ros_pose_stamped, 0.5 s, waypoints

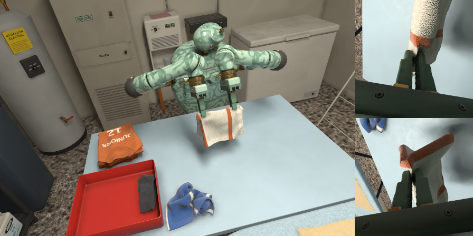R 573 -145 1042, 42 1 -91, -91 -1 -42, 8. L 570 -9 1040, 43 1 -90, -90 0 -43, 7. Base. Camera 1290 -338 1584, -80 9 -60, 21 97 -12
right_pose: {position: {x: 0.5727, y: -0.1450, z: 1.0421}, orientation: {x: -0.696, y: 0.685, z: -0.151, w: 0.155}}
right_gripper: {position: 0.0077}
left_pose: {position: {x: 0.5703, y: -0.0093, z: 1.0403}, orientation: {x: -0.692, y: 0.687, z: -0.152, w: 0.160}}
left_gripper: {position: 0.0066}
base: {forward: 0.0000, left: 0.0000, turn_left: 0.000}

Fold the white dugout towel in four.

right_pose: {position: {x: 0.5715, y: -0.1456, z: 1.0418}, orientation: {x: -0.677, y: 0.702, z: -0.158, w: 0.152}}
right_gripper: {position: 0.0054}
left_pose: {position: {x: 0.5727, y: -0.0078, z: 1.0403}, orientation: {x: -0.677, y: 0.701, z: -0.159, w: 0.157}}
left_gripper: {position: 0.0070}
base: {forward: -0.0001, left: -0.0002, turn_left: 0.000}
